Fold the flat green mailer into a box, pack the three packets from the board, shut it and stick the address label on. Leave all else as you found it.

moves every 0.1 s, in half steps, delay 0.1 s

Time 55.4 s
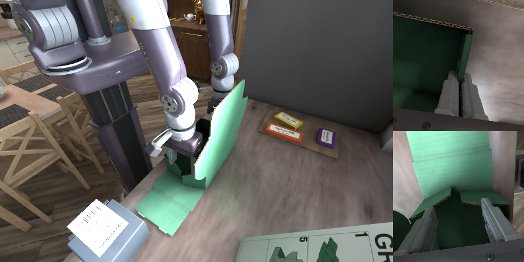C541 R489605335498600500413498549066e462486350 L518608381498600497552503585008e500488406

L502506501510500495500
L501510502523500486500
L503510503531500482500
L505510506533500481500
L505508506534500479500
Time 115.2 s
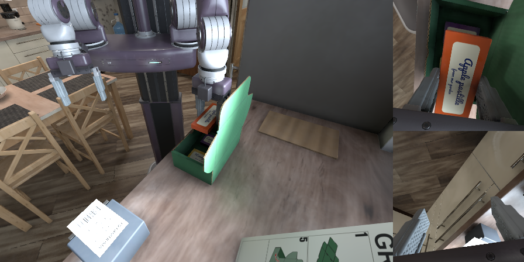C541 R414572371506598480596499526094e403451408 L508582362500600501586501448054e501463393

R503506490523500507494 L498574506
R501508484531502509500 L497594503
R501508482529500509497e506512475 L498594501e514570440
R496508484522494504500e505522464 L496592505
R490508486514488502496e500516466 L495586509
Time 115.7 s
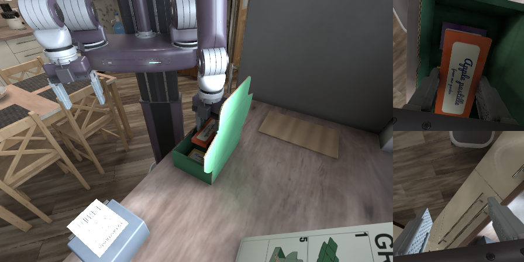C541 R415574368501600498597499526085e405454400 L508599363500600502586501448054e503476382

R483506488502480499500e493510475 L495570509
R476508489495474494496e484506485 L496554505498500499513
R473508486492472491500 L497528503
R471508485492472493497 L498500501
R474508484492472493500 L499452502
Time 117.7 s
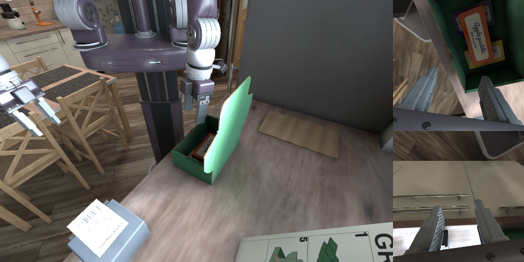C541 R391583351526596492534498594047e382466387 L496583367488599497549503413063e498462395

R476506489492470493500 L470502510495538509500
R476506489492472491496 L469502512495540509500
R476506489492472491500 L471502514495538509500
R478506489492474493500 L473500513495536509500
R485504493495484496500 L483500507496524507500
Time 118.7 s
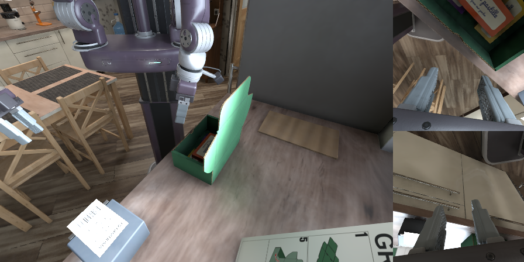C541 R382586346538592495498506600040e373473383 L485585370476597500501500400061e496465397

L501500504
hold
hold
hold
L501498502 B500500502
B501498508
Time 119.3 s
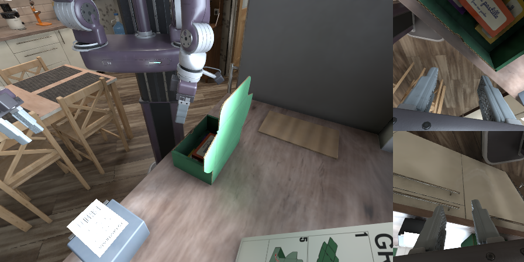C541 R382586346538592495499506600040e373473383 L485585370476597500501500400061e496465397

B503495518
R500498500 B505493528
B507491538
B508489546
B510487555
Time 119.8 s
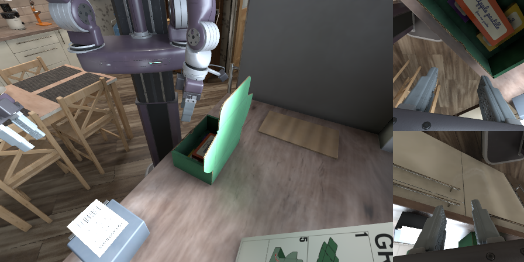C541 R388585340538592498491506599040e376473375 L488585372476597498509500400061e497465400

B511485562
B512484569
B513483575
B514482579
B515481581
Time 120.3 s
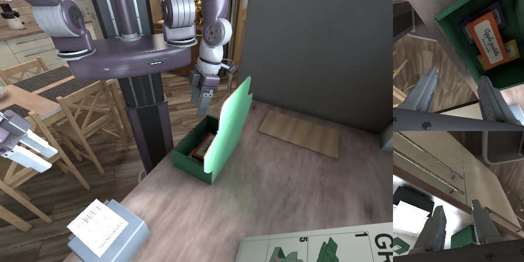C541 R410585322538592508466506594040e388473356 L500585379477597492534500406061e501465407

B516480584
B515480585
B515480584
B515481583
B515482580
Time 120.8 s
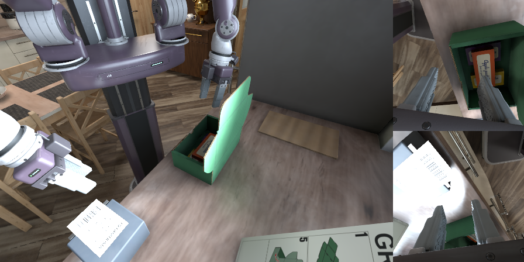C541 R442586309534592519439506579040e410473335 L510585391481597485561500421061e502465418

B514482577
B513483572
B511485565
B510486558
B509488551
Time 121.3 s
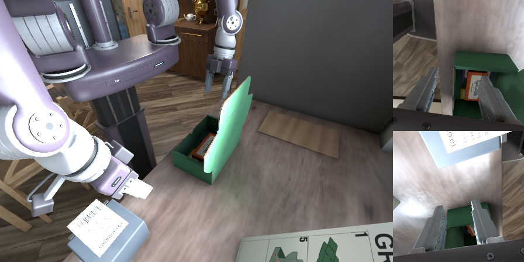C541 R471586307528592527421506561040e434473323 L516585403485597481579500439061e501465428

B507490542
B505493532
B504494523
B503497513
hold
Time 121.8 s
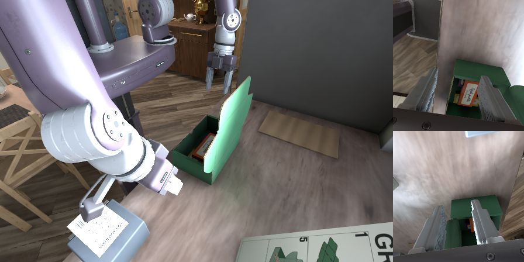C541 R485586308524592530414506550040e448473320 L517585409488597479586500449061e499465433

hold
hold
hold
hold
hold
R535500496501500498497 L513518471490500505500
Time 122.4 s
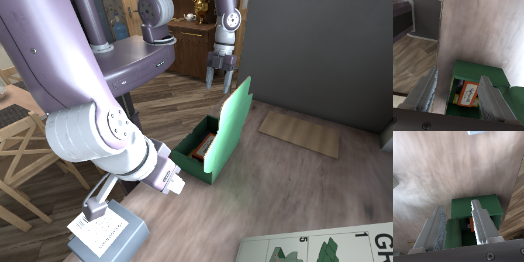C541 R485585309524592530414506550040e449473320 L517585410488597479586500450061e500465433

R569500492501502496500 L527538439482502511500
R589502489501502496500 L536550423477502514500
R591504490502502494500 L535550425478502512500
R582502498502502492500 L523548438481502509500
R570500511502502492500 L510546455486502504500
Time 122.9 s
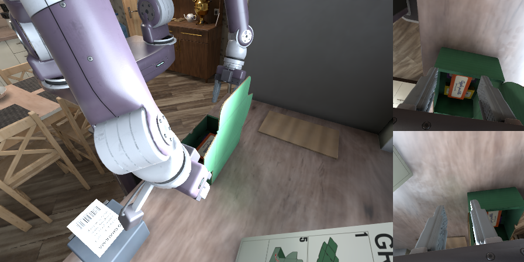C541 R501586306526591531414507551037e457479320 L524594395479592467586501448061e510478427

R550500534504502493497 L498548472491500501500
R533502550506500494497 L493546483
R517502541506500495500 L492528491
R507500519503500497500 L496514499
hold
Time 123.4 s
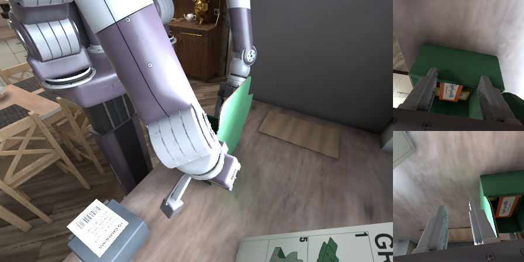C541 R513587313530589534415509552034e463482322 L525604388476589461585500447060e514489423

hold
hold
R500498500
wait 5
R502498499
hold
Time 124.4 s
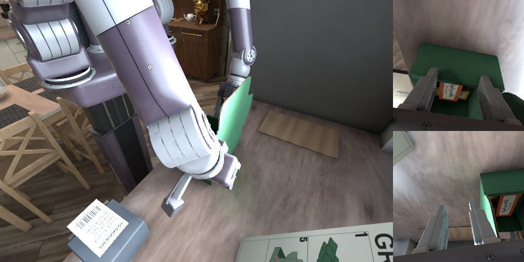C541 R514587314531588535415510552034e463483322 L525604388476589460585499448060e515489423

R500500500
hold
R495498503500500500506
R478498516506500500500
R461498532511500497510
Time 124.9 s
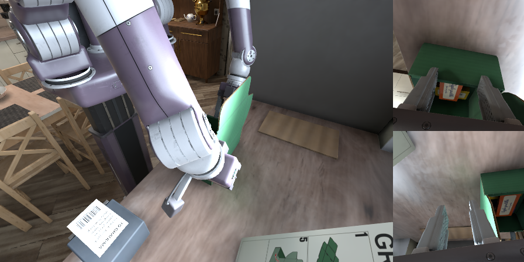C541 R514587314531588535415510552040e463483322 L525604388476589460585499448060e515489423

R454498542514498496500
R461500547516498496506
R475500553517498499500
R491500562517498499497
R510502562517498499500 L494514500
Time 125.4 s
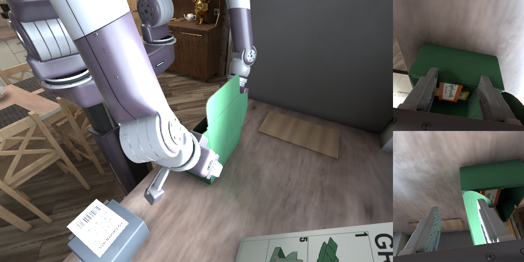C541 R505588322533584544415507552055e460480322 L525604388476589461585499447061e515489423

R522502557517500499488
R527502548515500498500
R526502537511500497484
R525502522
R521506515502500499490
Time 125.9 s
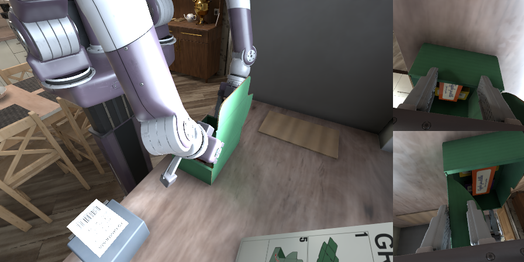C541 R510588336534576555415501552025e464483325 L525604388476589461585500448061e515489423

R519510512500500500486
R515512511500500500492
R513512512499498502494
R509514513501498502500
hold
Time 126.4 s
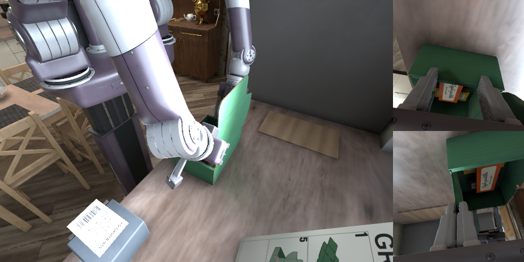C541 R513588335536575556415502552005e465485325 L525604388478589461586499449061e515489423

R506512514
hold
R505510516498500501525
R505508516495502496500
R499498504492502493527 L498508501500504500479
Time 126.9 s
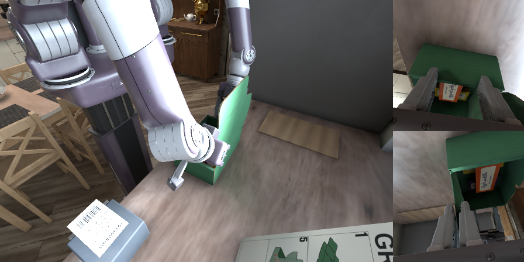C541 R513589336535574557414501551026e466486325 L525604388478589461586499449061e514489423

R477492485488500498500 L510476516
R460492465486500504507 L529442530502502499476
R449498453483502509500 L562432538500502494500
R443508455481502513500 L587448537500502492500
R439526494484500518500 L603462525501500490500
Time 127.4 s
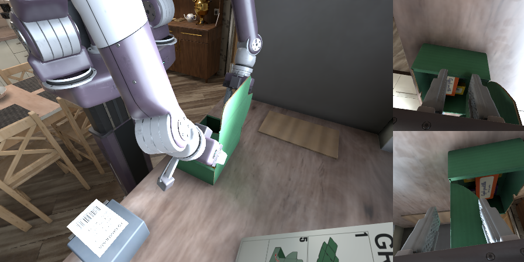C541 R507589331535580548415506552060e461481325 L532595392479589461585498448033e514483428

R440542534488500519500 L608468510501500490500
R452550548491500516500 L601472483499500489500
R464552543495500511500 L586476457499500491500
R482552530496500505500e529534501 L538486438495500496500e513516483
R496550520 L491494434491500501500e499512468
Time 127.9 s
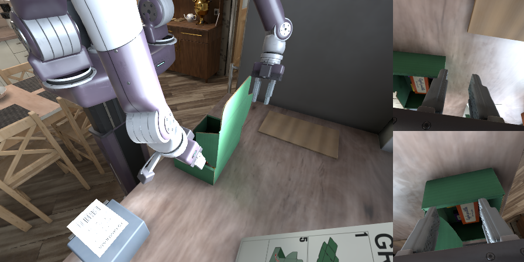C541 R495599336524588540415500552060e462482327 L557587391485591460585491448033e521485429

R500532508499500502500 L477498453e496504478
R497512503 Le497504491
R501500504500500500500 L502498513500500500500
hold
R501498502
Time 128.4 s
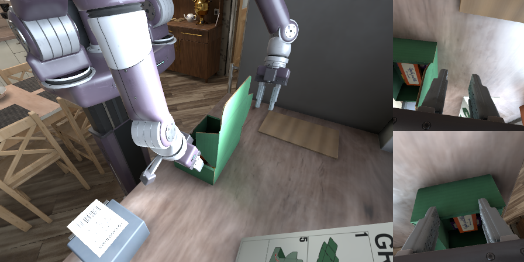C541 R494604339523589540415499552060e465486327 L556586382484589457585490448033e521486426

hold
hold
R498504499 L495498490
R498508499499500498500 L491498487498498499507
R498512499 L473498500494498505500
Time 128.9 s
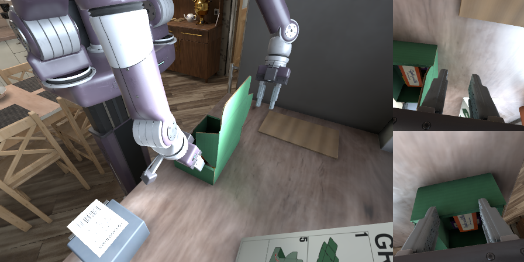C541 R495604339523589540415499552060e465486327 L557586383484589457585490448033e521486426

R498514499 L452498519491500508509
L441500522490502512500
L440500511490502512506
R498514501496500501500 L442500493490502514500
L442502476492502514500
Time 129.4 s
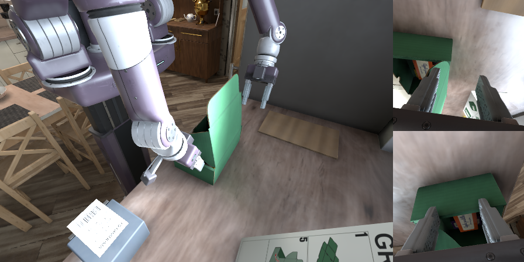C541 R494604339524588540415500552060e465487326 L546586386479585451585492449055e519484429

L451502462492500514500
L462502453492500514485
L470502453490500512500
L479502458491500508478
L491502468
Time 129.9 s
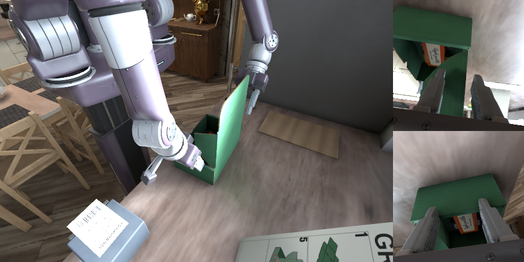C541 R494604339524589540414500552060e465486326 L535587378469578446585498448040e518486425

L499502477498500501486
L501506482
L506506487500500500488
L506504494
L505504497
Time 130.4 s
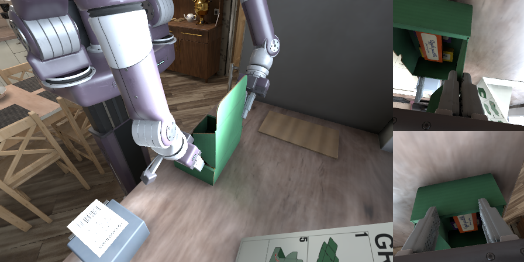C541 R494604339524589539415500552060e465486327 L535588372467576444585499448007e518489422

R498514501498498499500 L503504497
R497508497
R486476477
R478438456494500500500
R491412439485500500500
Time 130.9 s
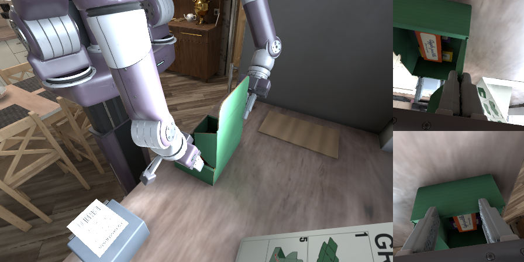C541 R494603337524589540415500552060e464485326 L535589371466575443585499448007e519490422

R512408433477500501500
R531412432470502503500
R542414429465502504500
R545416428463502503500
R544418432465502504500
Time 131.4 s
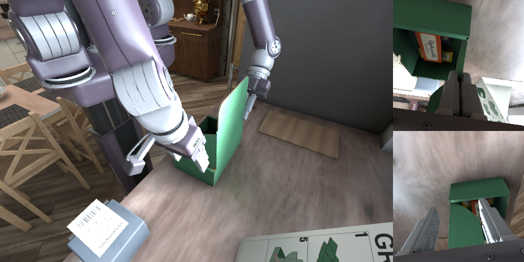C541 R498581320523595520415509552060e455467332 L535589371467575443585498448007e519489422

R528446456478502504500
R510478482
hold
R498498501498500499500
hold
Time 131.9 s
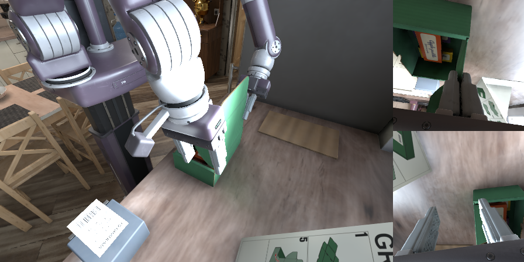C541 R504570310521598504416516551060e454462336 L535589371467575443585498448007e519489422

hold
R499500502
hold
R519488508496500501500
R550468520489502501500
R575454529485502502500
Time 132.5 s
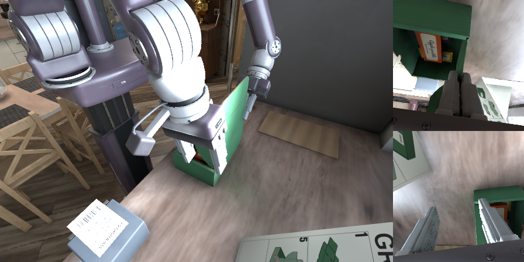C541 R505569310521598503415516551060e454462337 L535589371467575443585498448007e519489422

R582450531482504503500
R577458542484504504500
R567468560489502501500
R558478576
R551484587499500498500
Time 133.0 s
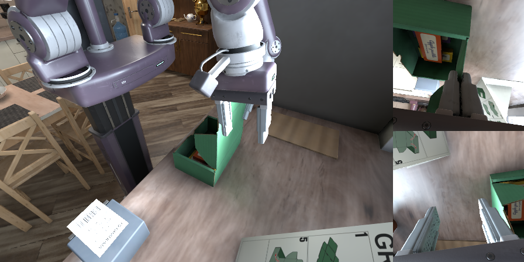C541 R525558320518598489416521551060e461462348 L535589371467576443585499448007e518489422

R548488590
R549490594
R545490593501500498500
R542490590
R515494580
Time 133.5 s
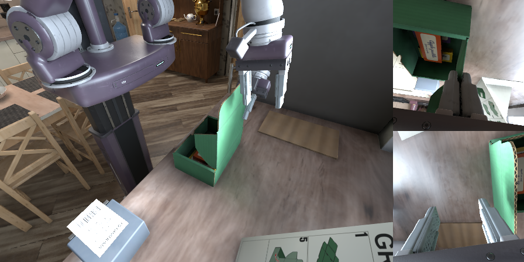C541 R538555343518598488417522551060e467464359 L535589371467576443585498448007e518489422

R474500565503498503500
R448508547506498506500
R448516532507500511500
R458530523509500513500
R465544519510500516500
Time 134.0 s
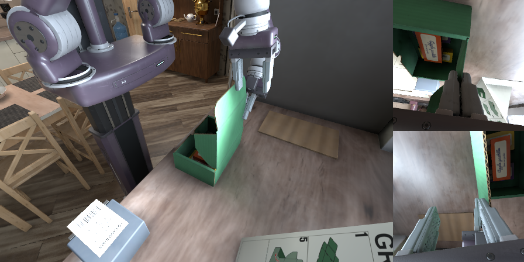C541 R535555358516598490416519551059e466462366 L535589371467576443585498448007e518489422

R471554514507500512500
R476558511
R481554509
R488546505
R491532503500500500487
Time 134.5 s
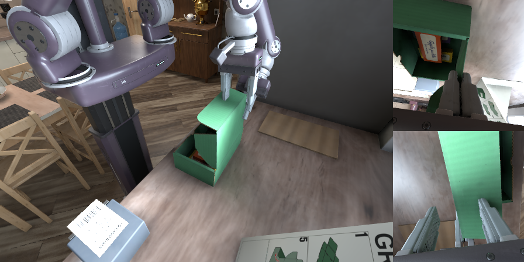C541 R527566363507600495415509551060e469466367 L535589371467576443585498448007e518489422

R486518504
R491506503 L498498499499500498523
L499496496496500493500
L505494510499500489540
R496502499 L511490539507500490524
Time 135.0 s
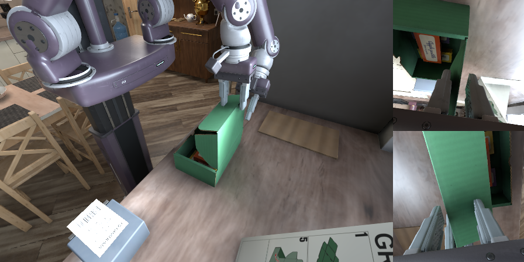C541 R525572364508600495415509551046e470467367 L536589371470576442585495448030e518489422

L512496562517498491521
L504510570524500491500
L477528562525500493522
L439544544524500497500
L427554522519500500500
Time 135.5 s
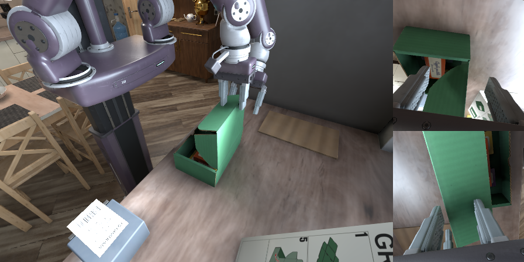C541 R525572364507600495415509551047e470467367 L537590385477585453585495448092e516484427

L444560500513500500500
L467552490
L486532492502500501500
L497516497
L498514501500500500503
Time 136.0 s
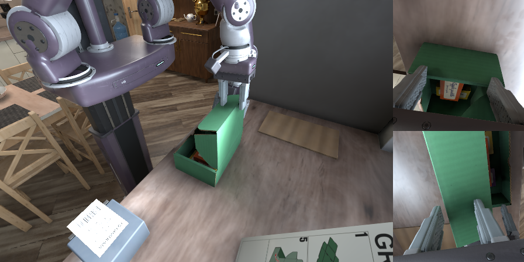C541 R525572364507600496415509551047e470467367 L525603386477589461585500448091e514489422

L498516501
hold
L498514499
hold
hold
hold
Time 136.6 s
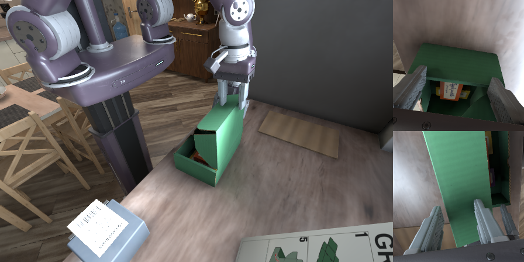C541 R525572364508600496415509551047e470467367 L525603386478589460585498448093e514490422

hold
R478520510500498500500
R457538525
R452548527500498500500
R460550521500498500503
R468552515
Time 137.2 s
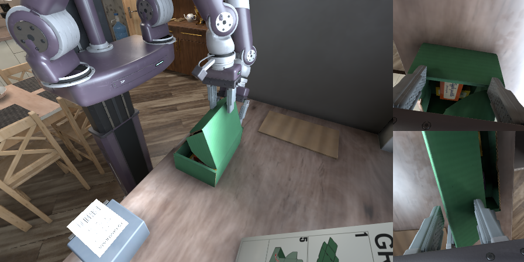C541 R517579369508600496414509550047e469467369 L525603386478589460585498448093e514490422

R476552511500500500505
R483554507
R491552503500500500507
R498550499
R503544497500500500510
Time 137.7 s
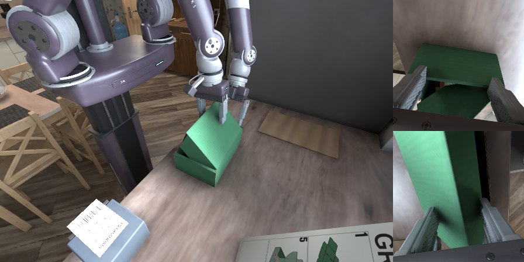C541 R512590372508600496414509550063e473473372 L525603386478589460585498448093e514490422

R503538497
R503530497500500500507
R498524499
R495520503502500501505
R485518508503500505500
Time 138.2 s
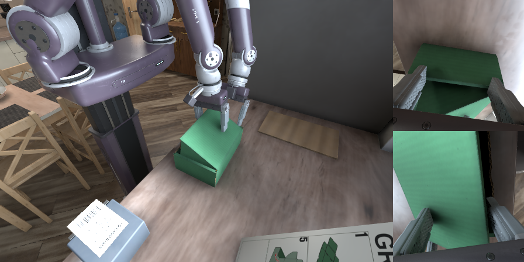C541 R511599373508600495414510550087e477478372 L525604386478589460586498448093e514490422

R478516510504500507507
R478526510
R481532509
R486522504
R491510501
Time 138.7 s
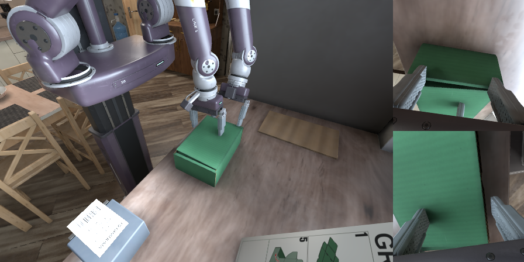C541 R508603375506600496414507550094e479481374 L525604386478589460586498448093e514490422

hold
hold
R495468488504486495494 L496504499504500499493
R493436475504474487488 L496494499507500498485
R488430457500468479500 L494486498507500498500
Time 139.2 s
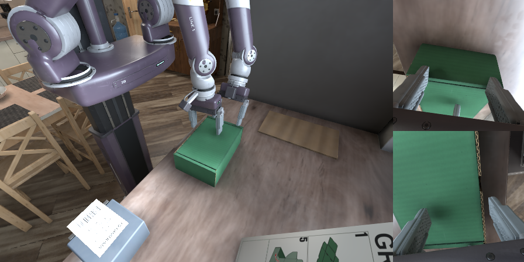C541 R507603374507600498412507547088e478480373 L526604386478589460586498449086e514489422

R477444445496468480494 L496476499504500495492
R473462444493472483500 L498476499
R476474449492478485500 L498482501503500497500
R479480452491482487493 L499486502503500497492
R475482446490490484500 L500484500
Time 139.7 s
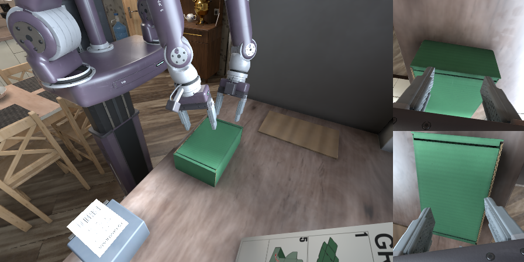C541 R502590361525597499405525521068e465469364 L525599386481591464586497449062e511485422

R467482438489500482500 L500482500503498497500
R460484433489506480493 L498482499503498497492
R459486435491510481500 L498484499503500497500
R462488440493512481500 L500486500501500496500
R462488438494514479493 L500486500501500496492
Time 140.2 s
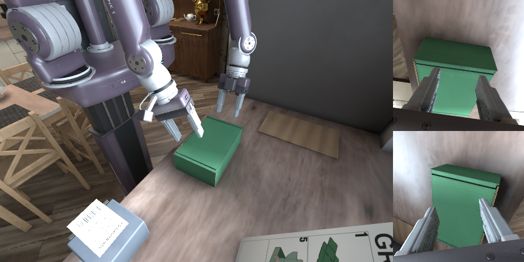C541 R494586347539592492410540520062e450467358 L526595386484592465586496449055e509480422

R453488429493514475500 L500484500503500497500
R440488421492512472493 L501480498503500497493
R428488420492506472500e435516445 L499480498504498495500e495490496
R425492425492498472493e436520422 L499480498504498495492e490480497
R424492427492494472500e431526404 L499480498e490482499
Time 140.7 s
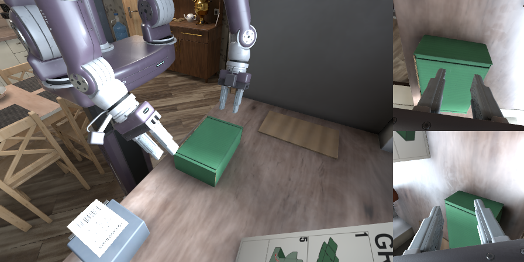C541 R479583326559579482425562523040e438469346 L526591386488594468586494450031e506476422

R424492427492492472492 L502480499503500497492e490482499
R421498430493490475500e445520448 L502482499504500495500e492484498
R417500435493488475493e392540423 L501480498504500495492e494488500
R409502441496484474500e434528442 L500482500503498497500e490484499
R406506444497482474493 L500480500504498495493e490484499
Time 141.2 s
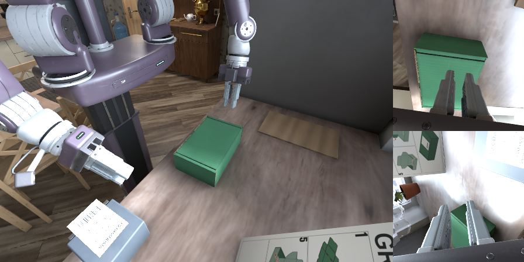C541 R461582310575564484437577513026e416477325 L527586385491595470586492450016e503472422

R406510446497482476500 L500480500504500495500e490484499
R404510450497482476492 L502480499502500494493
R403514454498478479500e408560447 L502482501502500494500e493492502
R404516458500476479496e446536465 L502482501503498497500e490486499
R401520461500474479500e429578466
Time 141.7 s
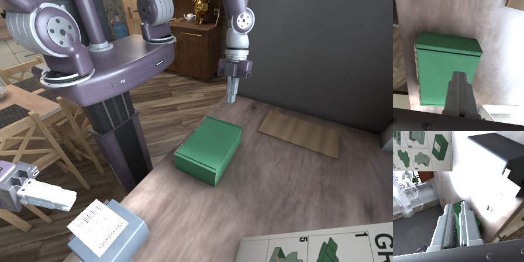C541 R434585296590544499456590501003e390491313 L527581384496596472586489451000e500468422

R409522470500476481500e435582468
R444516485502484488500e461554478
R480506496e488522492
Re499504498
hold
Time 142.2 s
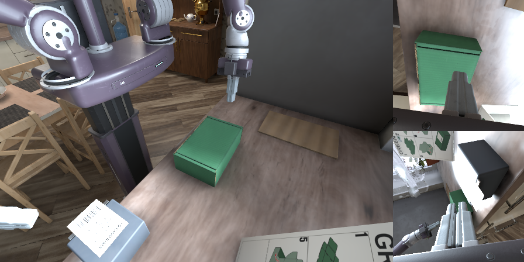C541 R419589290594533512467594496004e378505307 L527580384496596473587490451000e499467422

hold
hold
hold
R498500501 L499498502
R499498504
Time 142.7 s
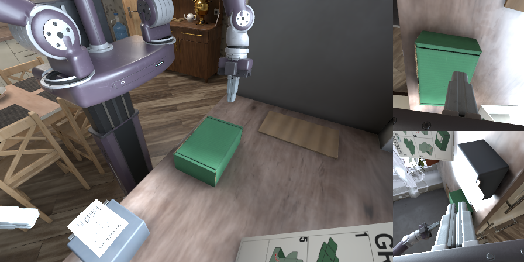C541 R419589290593534512467594496004e377505307 L527580384496596473587490451000e499467422

hold
hold
R501502504501498498513
R504524507501490490500
R509548513504480480517
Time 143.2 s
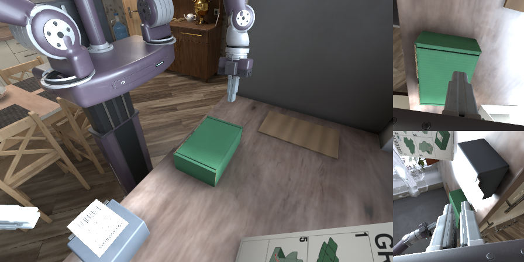C541 R419589291594533513468595496017e377506307 L527580384496596473587490451000e500467422

R510562516506476475500
R514562517505476476500
R523546522504482480500
R535528523504488487500
R547514525503494490500
